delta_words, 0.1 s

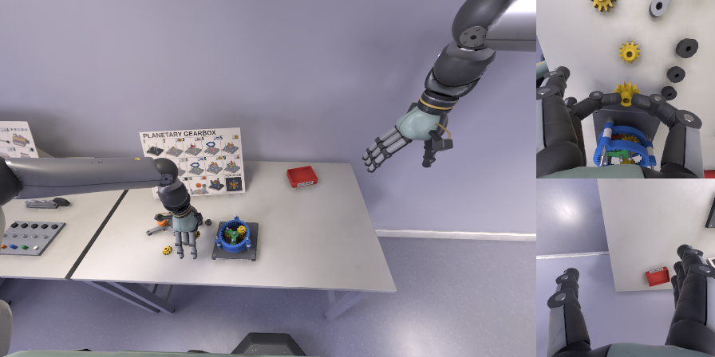R 337 347 385, 0 100 0, -100 0 2, 126, tips 0 -75 145, 23 74 147, 0 74 147, -23 74 147. L -271 679 353, 0 100 -3, 3 3 100, 11, tips 0 16 128, 23 -78 145, 0 -12 130, -23 -78 145. Base. Camera 743, 0 73 68, 100 0 0

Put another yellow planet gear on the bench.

R right 0i500500500m500500500 L left 4 down 39 away 1 tipaway 0 close 11t500495497i500500500m500508495r500500500 B500500500
